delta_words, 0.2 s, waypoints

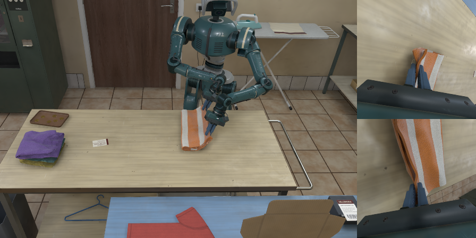R 198 1116 1631, -37 92 -9, -93 -38 -3, 7. L 200 1116 1385, -37 88 -29, -92 -40 -3, 7. Base. Camera 2050, 2 59 81, 100 -3 0

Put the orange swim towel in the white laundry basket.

R left 15 up 35 near 2 ccw 1 close 7 L left 16 up 34 near 2 tipaway 0 close 2 B500500500
